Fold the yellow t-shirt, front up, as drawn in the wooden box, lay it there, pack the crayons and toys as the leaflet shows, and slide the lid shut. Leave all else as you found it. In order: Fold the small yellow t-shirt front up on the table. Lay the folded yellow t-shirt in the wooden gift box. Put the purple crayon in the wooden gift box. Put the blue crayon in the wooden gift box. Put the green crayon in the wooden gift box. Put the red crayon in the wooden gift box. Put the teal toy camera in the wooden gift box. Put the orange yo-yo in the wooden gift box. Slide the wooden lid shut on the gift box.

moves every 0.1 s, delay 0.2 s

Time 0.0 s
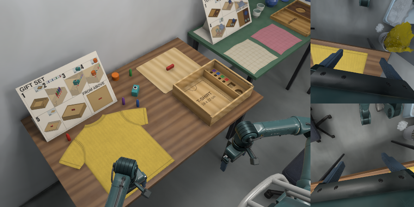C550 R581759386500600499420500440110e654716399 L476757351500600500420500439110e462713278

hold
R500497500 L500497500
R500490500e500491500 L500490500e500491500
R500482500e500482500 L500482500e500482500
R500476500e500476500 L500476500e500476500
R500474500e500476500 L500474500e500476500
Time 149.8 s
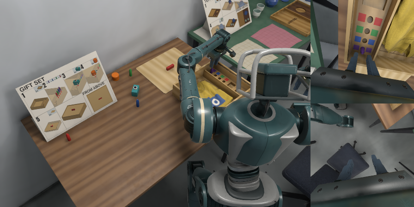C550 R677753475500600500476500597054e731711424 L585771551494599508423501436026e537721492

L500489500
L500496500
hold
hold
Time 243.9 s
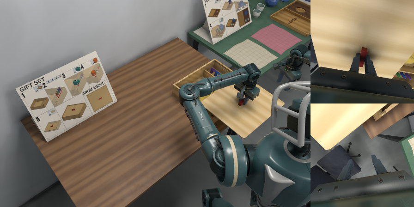C550 R664763500500600499469500595054e708700441 L612764470508599506436500577016e538717442

R484512517 L520503478e515500504
R485511515 L518502480e512499503
R486510513 L516502481
R489508511 L513502484
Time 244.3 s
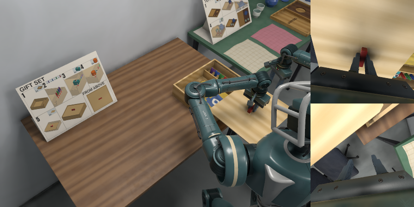C550 R658767506500600500469500595054e700703445 L620765461508600506436500577016e543717443

R493505507 L508501490
hold
R500500500
hold
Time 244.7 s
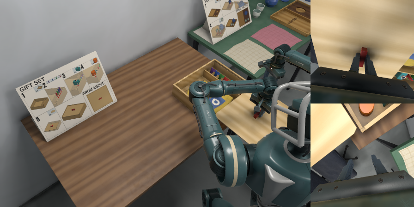C550 R654771511500600500469500595054e693706448 L626766455508600506436500577016e547717444

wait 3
L500501500
L501503500
L501506500
L501506501
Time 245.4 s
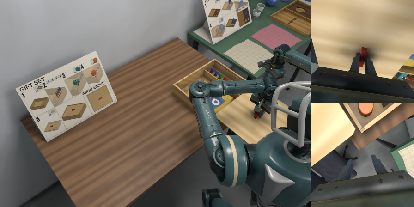C550 R654771511500600500469500595054e693706448 L626766455508600506436500577016e547717444

L501506501
L501506501
L501506500
L501504500
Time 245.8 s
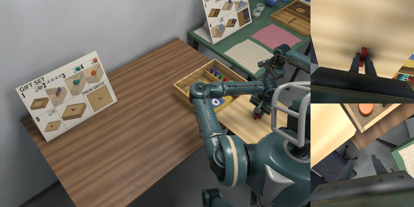C550 R654771511500600500469500595054e693706448 L626769455508600506436500577016e547718445

L501502500
hold
hold
hold
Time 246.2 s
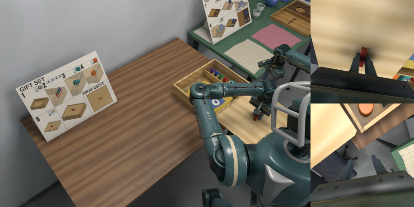C550 R654771511500600500469500595054e693706448 L626771455508600506436500577016e548719445

hold
L499499501
L498499503
L497499504
L497500504
L497500503
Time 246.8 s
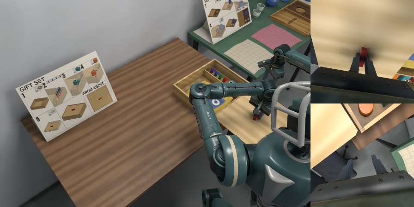C550 R654771511500600500469500595054e693706448 L626771456508600506436500577016e547720445

L497501503
L498501503
L498502502
L499502501
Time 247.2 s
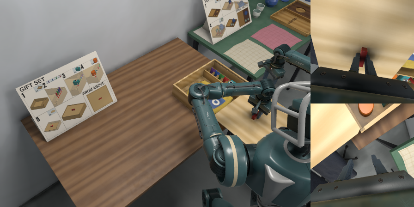C550 R654771511500600500469500595054e693706448 L625772457508600506436500577016e546720444

L499502501
hold
L500500500
hold
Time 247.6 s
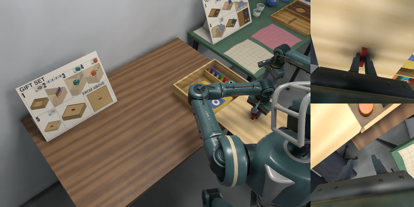C550 R654771511500600500469500595054e693706448 L624773458507600506436500577016e546720444

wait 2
L499500501
L499500502
L498500503
L497499504
L496499504
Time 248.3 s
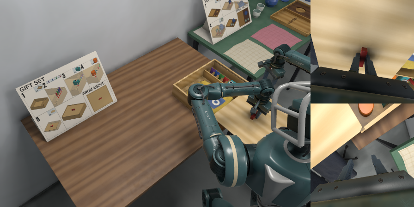C550 R654771511500600500469500595054e693706448 L624773459507600506436500577016e546720444

L496499504
L496499505
L496499505
L497499505
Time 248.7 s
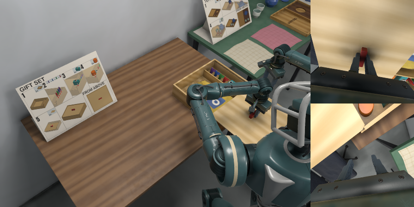C550 R654771511500600500469500595054e693706448 L622773460508600506436500577016e545721444

L497500504
L497499503
L498499502
L499499502
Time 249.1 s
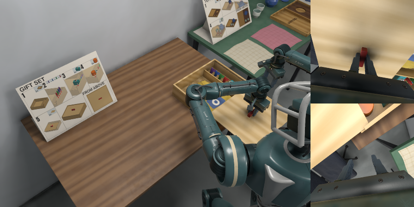C550 R654771511500600500469500595054e693706448 L621773462508600506436500577016e543721444

hold
hold
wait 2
L498499502
L495499506
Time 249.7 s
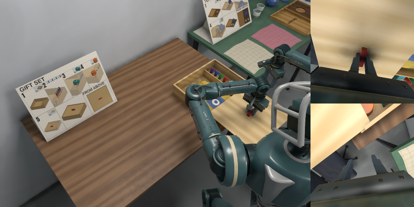C550 R654771511500600500469500595054e693706448 L621773463508600506436500577016e543721444

L492499509
L491500510
L490499511
L490499513
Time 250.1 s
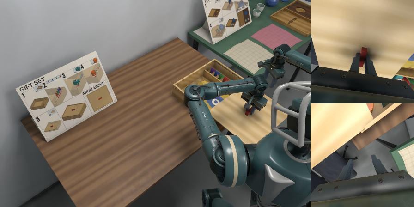C550 R654771511500600500469500595054e693706448 L618773465508600506436500577016e542721443

L489499514
L488500514500500501500
L487499515
L487499515
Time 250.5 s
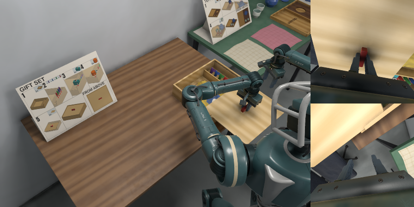C550 R654771511500600500469500595054e693706448 L614773471508600506436500577016e539722443

L487499516e494498498
L487499515e495496498
L487499515
L488500515
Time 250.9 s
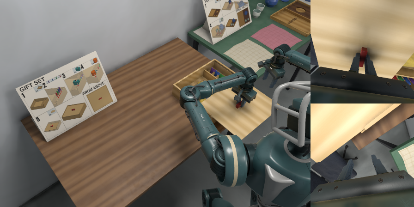C550 R654771511500600500469500595054e693706448 L608772478507600506436500577016e536721442

L489499514
L490500512
L490499512
L491499511
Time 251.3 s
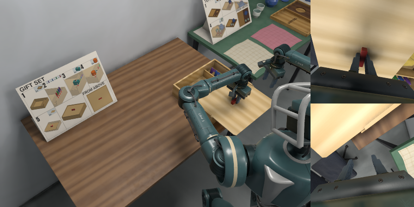C550 R654771511500600500469500595054e693707448 L603772484507600506436500577016e535721441

L492499509
L494500507
L496499505
hold
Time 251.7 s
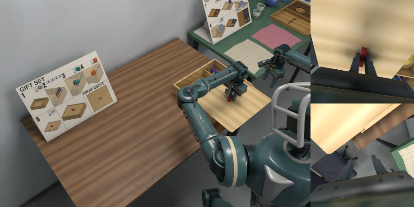C550 R654771511500600500469500595054e693707448 L600772488507600506436500577016e534722441

L500499500
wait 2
L497499503
L495499506
L493500509
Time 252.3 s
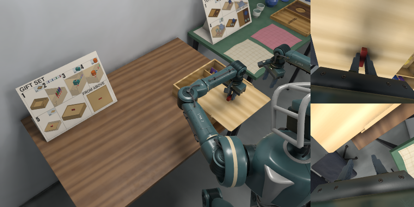C550 R654771511500600500469500595054e693707448 L599772488507600506436500577016e534722441

L492500510
L490499511
L489499513
L488499514
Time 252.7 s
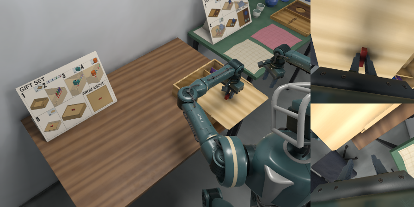C550 R654771511500600500469500595054e693707448 L597772491507600506436500577016e534722441

L488499514
L488500514
L488500515
L488500515
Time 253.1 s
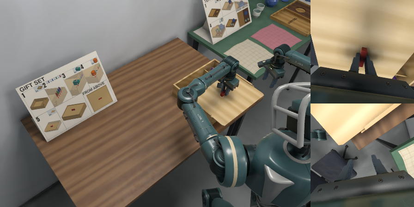C550 R654771511500600500469500595054e693707448 L591772498507600506436500577016e535722441

L487500515
L488500514
L489500513
L490500512
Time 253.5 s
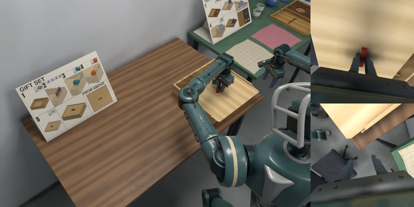C550 R654771511500600500469500595054e693707448 L586772504508600506436500577016e536723442

L491500511
L492500510
L494500508
L496500505
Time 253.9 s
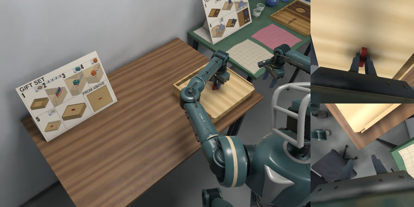C550 R654771511500600500469500595054e693707448 L583772508508600506436500577016e537723442

hold
hold
hold
hold
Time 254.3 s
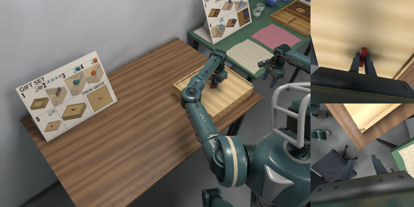C550 R654771511500600500469500595054e693707448 L581772510508600506436500577016e538723442

L500500500
L499500501
L498500502
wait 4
L498500502
hold
hold
hold
L498501501500500500525
hold
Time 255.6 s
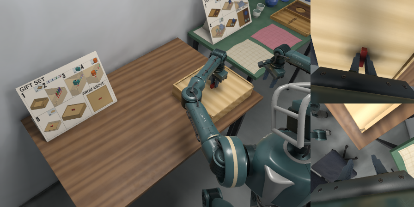C550 R654771511500600500469500595054e693707448 L581772511508600506436500577016e539723443

hold
hold
hold
hold
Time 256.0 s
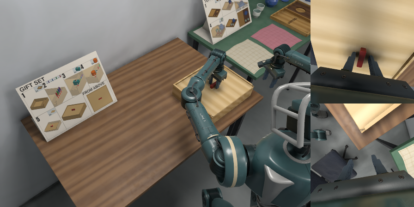C550 R654771511500600500469500595054e693707448 L580773511507600506436500577041e539723443

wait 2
R501499500 L500496500
R501498500 L500493500
R502497500 L500490501
R502496499 L500489500
R503496498 L500488500
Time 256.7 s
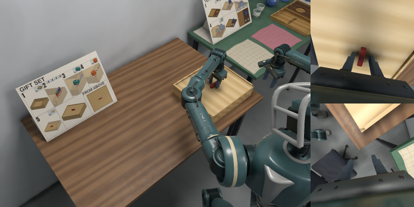C550 R654770511500600500469500595054e693707447 L580771511508600506436500577041e539722443

R503495497 L500488499500500500503
R504495496 L501487500e501490499
R505494495 L501486500
R505494493 L501485500
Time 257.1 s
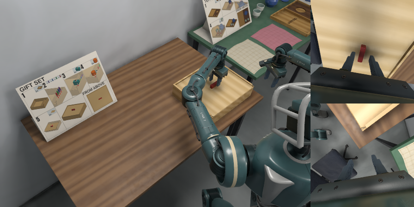C550 R655769510500600500469500595054e695706447 L580766511508600506436500577044e539720443

R505493493 L500486499500499500503
R505492491 L499485496500496500500
R507492490 L499486492500493500500
R507491487 L498485486500492500500
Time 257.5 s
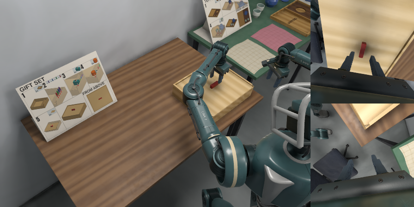C550 R657766508500600500469500595054e698704445 L581760511508600506436500577047e540716442

R507491485 L497485480500491500505
R507491482 L495485474500491500500
R508490481 L494486469500491500500
R508490479 L493486464500492500500e470493484
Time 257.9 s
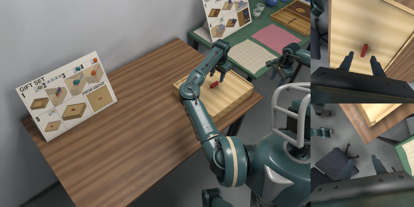C550 R660762503500600500469500595054e704701442 L580754505507600507428500569052e534714440

R508490477 L492487461500492500504e471492483
R508491476 L492488458499492500500e473492482
R509491476 L492489458499492500500
R508491477 L492490458499493500500
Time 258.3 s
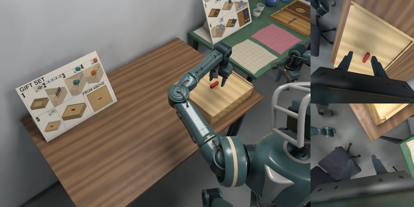C550 R663758494500600500468500595054e712697437 L577749491506599509420499560056e522711434

R508491477 L492490458500493500503
R507492478e514493486 L492491460500494500500
R506493479 L493493463499495500500
R505494482 L494494467499496500500
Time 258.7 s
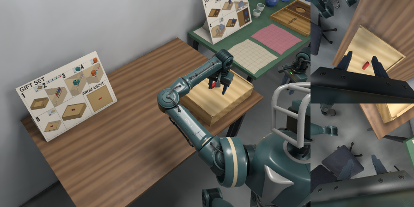C550 R667755484500600500468500595054e720695431 L574744473505599509414499551059e512709426

R505495485 L495495472499496500500
R504496490 L497497483
L499499494
hold
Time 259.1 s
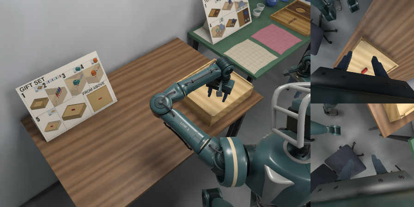C550 R669752476500600500469500595054e725693426 L571742459504599509410499545059e506709420

hold
hold
L500500500
hold
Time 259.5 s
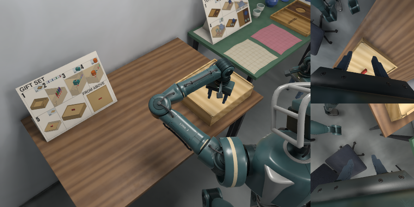C550 R669751475500600500468500595054e725693425 L571742458504600509410500544059e505709419

hold
hold
hold
hold
